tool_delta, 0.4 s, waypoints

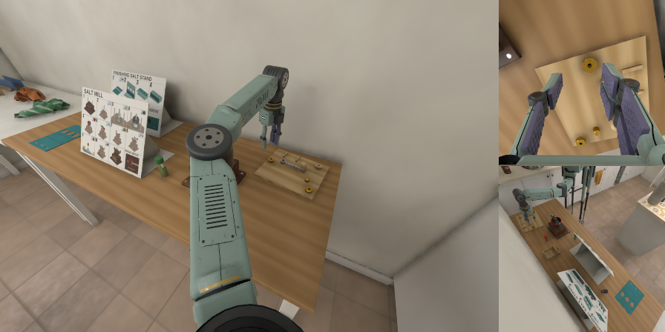R 81 417 648, -1 100 2, 78 -1 63, 48. Base. Camera 534, 0 65 76, 100 0 0

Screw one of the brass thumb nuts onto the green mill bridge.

R494515553501498495500 B500500500
